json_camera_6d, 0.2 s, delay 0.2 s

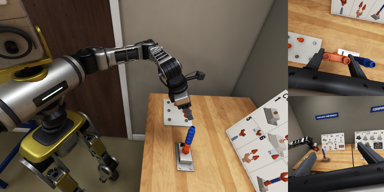R -324 53 126, 99 0 15, 12 56 -82, 110. L 182 59 603, 45 71 54, -8 64 -77, 61. Base. Camera 624, -1 -77 -64
{"right": {"position": [-0.324, 0.053, 0.126], "rotation": [0.078, -0.830, -0.552, 0.125, 0.557, -0.821], "gripper": 0.110}, "left": {"position": [0.182, 0.059, 0.603], "rotation": [0.890, -0.302, -0.343, -0.080, 0.635, -0.768], "gripper": 0.061}, "base": [0.000, 0.000, 0.000]}

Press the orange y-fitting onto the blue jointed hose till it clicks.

{"right": {"position": [-0.324, 0.053, 0.126], "rotation": [0.079, -0.831, -0.551, 0.125, 0.557, -0.821], "gripper": 0.110}, "left": {"position": [0.156, 0.060, 0.522], "rotation": [0.890, -0.301, -0.342, -0.081, 0.635, -0.768], "gripper": 0.051}, "base": [0.000, 0.000, 0.000]}
